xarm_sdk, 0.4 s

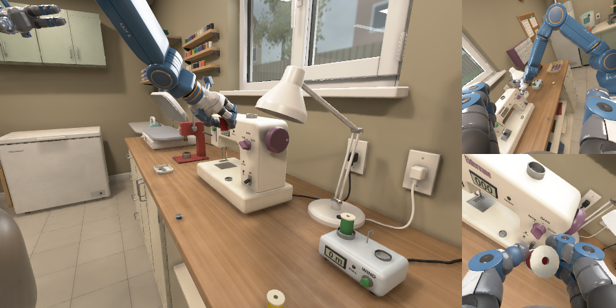R 528 -455 309, 66 -43 -61, -31 -90 29, 20, tips 0 -24 115, 15 17 116, -16 21 117. L 410 60 584, -27 -95 -16, -87 31 -38, 115, tips 0 72 116, 15 -71 117, -15 -71 117. Camera -104 -659 388, 93 27 -26, 28 -96 -1
right.set_servo_cartesian([527.5, -455.4, 308.8, 154.7, -47.2, 0.0])
right.set_gripper_position(152)
right.move_thumb(0.0, -23.9, 115.0)
right.move_index(15.3, 17.1, 116.2)
right.move_middle(-15.9, 21.4, 116.7)
left.set_servo_cartesian([409.8, 59.6, 583.5, -112.9, -65.9, -174.8])
left.set_gripper_position(850)
left.move_thumb(0.0, 72.0, 115.6)
left.move_index(15.2, -70.7, 117.3)
left.move_middle(-15.2, -70.7, 117.3)

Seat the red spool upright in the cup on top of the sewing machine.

right.set_servo_cartesian([609.4, -464.7, 363.5, 153.4, -47.9, 5.2])
right.set_gripper_position(42)
right.move_thumb(0.0, -18.3, 112.6)
right.move_index(14.6, 14.6, 115.1)
right.move_middle(-14.2, 15.3, 113.8)
left.set_servo_cartesian([409.9, 59.5, 583.5, -112.9, -65.9, -174.8])
